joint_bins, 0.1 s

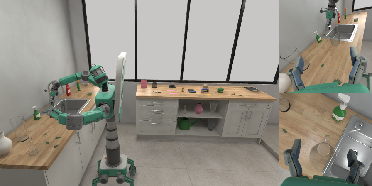R joints 120 16 55 69 120 58 31, 688 -130 1131, 35 16 -92, 22 -97 -8, 116. L joints 148 69 35 126 -29 -13 130, 492 233 1208, 53 -79 -31, -83 -55 -4, 116. Torso joints 361. Base. Camera -283 1553 1874, -1 -94 -35, -100 1 1

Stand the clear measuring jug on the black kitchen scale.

122 120 128 112 131 138 123 255 128 128 128 128 128 128 128 255 128 128 128 128
